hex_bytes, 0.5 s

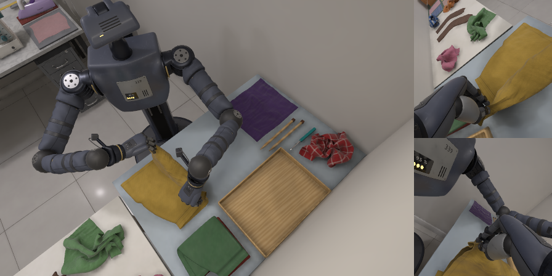R -301 863 443, 29 93 23, 73 -37 57, 0, tips 12 42 123, 22 50 126, 4 48 124, -12 47 122, -28 48 109. L -118 920 263, 22 96 20, 71 -29 64, 0, tips 15 -35 125, 21 -49 125, 3 -50 125, -12 -47 122, -28 -49 110. Base. Camera 1835, -7 88 48, 100 8 0

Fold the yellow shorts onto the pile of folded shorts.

80080C803800800800FFF80080080080080080080080080080080080080080080080180380680C800800FFF800800800800800800800800800800800800800800800800800800
